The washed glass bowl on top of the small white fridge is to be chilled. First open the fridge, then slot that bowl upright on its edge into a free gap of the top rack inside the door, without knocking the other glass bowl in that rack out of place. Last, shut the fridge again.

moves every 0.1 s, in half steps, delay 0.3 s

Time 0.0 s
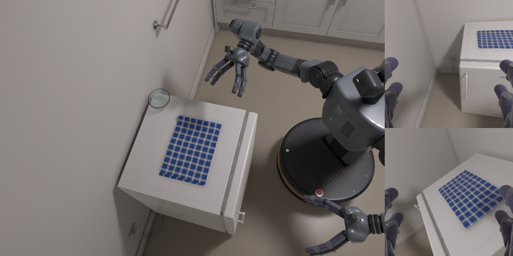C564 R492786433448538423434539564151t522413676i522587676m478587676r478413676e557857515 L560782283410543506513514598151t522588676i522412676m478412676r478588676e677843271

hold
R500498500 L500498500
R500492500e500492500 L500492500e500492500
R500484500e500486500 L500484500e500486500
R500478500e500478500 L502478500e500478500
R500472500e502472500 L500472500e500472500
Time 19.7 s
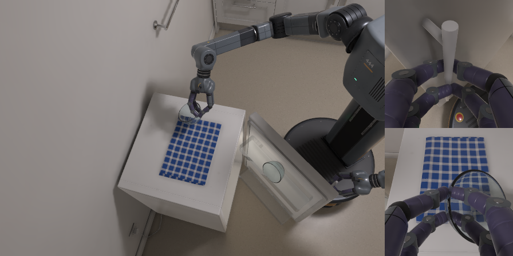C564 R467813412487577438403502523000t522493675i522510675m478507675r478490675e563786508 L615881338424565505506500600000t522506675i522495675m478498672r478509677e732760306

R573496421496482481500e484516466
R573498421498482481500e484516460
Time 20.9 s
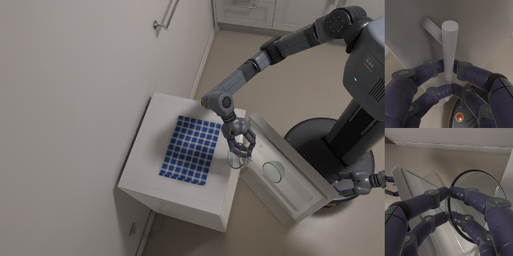C564 R518816361541576450410541488000t522493675i522510675m478507675r478490675e552795476 L615881338424565505506500600000t522506675i522495675m478498672r478509677e732760306

R578528428523484486500e492500411
R578532430525486487500e496498407
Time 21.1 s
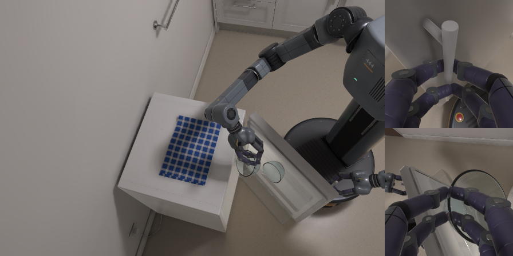C564 R528819351550576460414549484000t522493675i522510675m478507675r478490675e550795467 L615881338424565505506500600000t522506675i522495675m478498672r478509677e732760306

R579538434527486487500e493488413
R579544441528486485500e491480416
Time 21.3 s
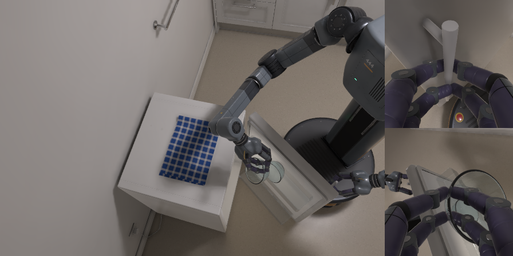C564 R535822346556577468417553484000t522493675i522510675m478507675r478490675e549795457 L615881338424565505506500600000t522505675i522496675m478498672r478509677e732760306

R578552447529488486500
R577560454531490486500
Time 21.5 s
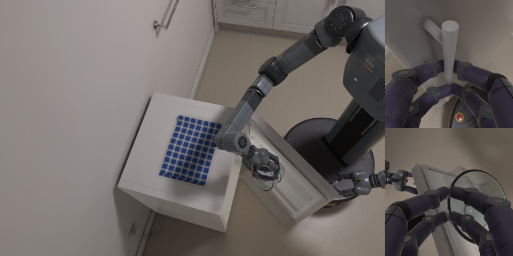C564 R546827337562576482422561486000t522493675i522510675m478507675r478490675e548794447 L615881338424565505506500600000t522506675i522495675m478498672r478509677e732760306

R577566465531492488500e516484420
R574574476531494490500e520486431
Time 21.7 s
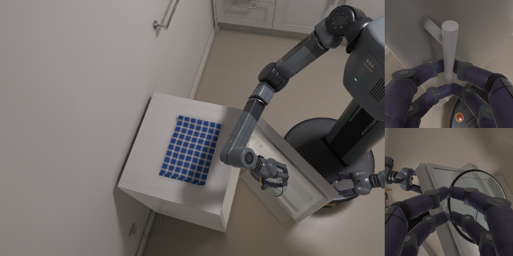C564 R553832333566574491425566489000t522493675i522510675m478507675r478491675e548792438 L615881338424565505506500600000t522506675i522495675m478498673r478509677e732760306

R561570490526496491500
R545558501518498493500 Lt500473484
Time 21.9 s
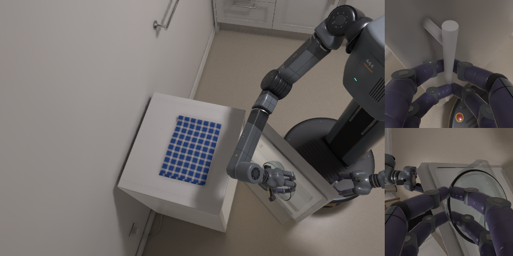C564 R561839330570571502429571494000t522493675i522510675m478507675r478491675e550790428 L615881338424565505506500600000t522506675i522495676m478498673r478509677e732760306

R525536505511498498500
R509514504
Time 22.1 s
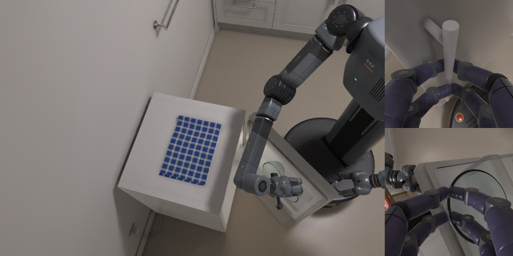C564 R569847329573567511432574501000t522493675i522510675m478507675r478491675e553789421 L615881338424565505506500600000t522507675i522494676m478498673r478509677e732760306

R500500500500500500500
R498500502
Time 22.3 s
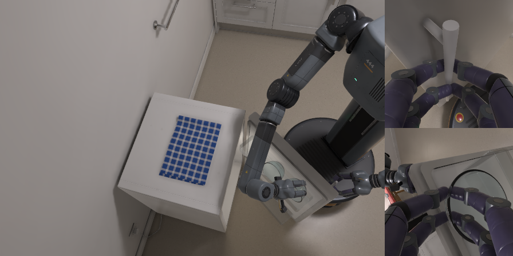C564 R572852329574566515433574504000t522493675i522510675m478507675r478491675e555790419 L615881338424565505506500600000t522506675i522494676m478498673r478509677e732760306

hold
R502506500
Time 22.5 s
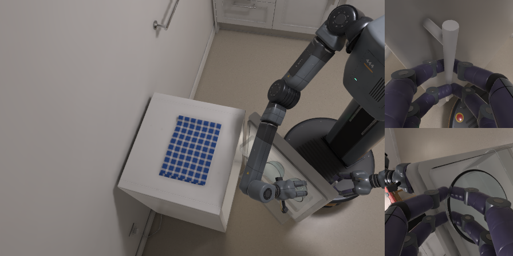C564 R572852329574565515433575504000t522493675i522510675m478507675r478491675e555790419 L615881338424565505506500600000t522506675i522494676m478498673r478509677e732760306

R502518500
R504534503498500500500
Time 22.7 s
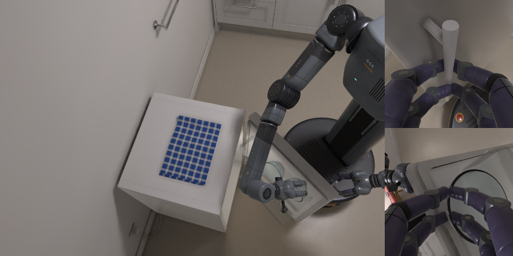C564 R572852330574565515433574504000t522493675i522510675m478507675r478491675e555790419 L615881338424565505506500600000t522506675i522494676m478498673r478509677e732760306

R505546505496502501500i501461475m501466478r501534479
R507550506496500501500
